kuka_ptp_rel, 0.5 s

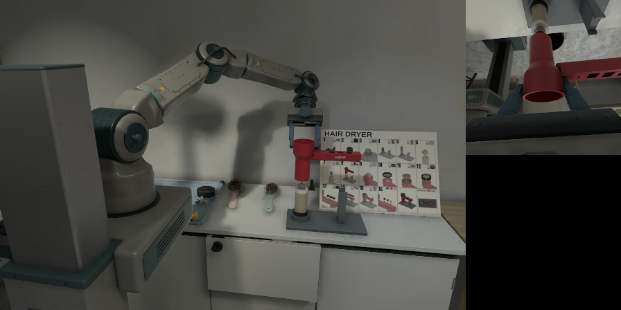R joints 16 65 -50 61 13 94 -57, 445 -408 271, -64 -1 -77, 2 -100 0, 65. Torso joints 584. Base. Camera -568 -400 557, 93 20 -31, 21 -98 -2

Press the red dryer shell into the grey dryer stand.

PTP_REL {A1 0.37, A2 2.60, A3 1.60, A4 0.42, A5 0.87, A6 -2.82, A7 1.54}
GRIP(53.7)
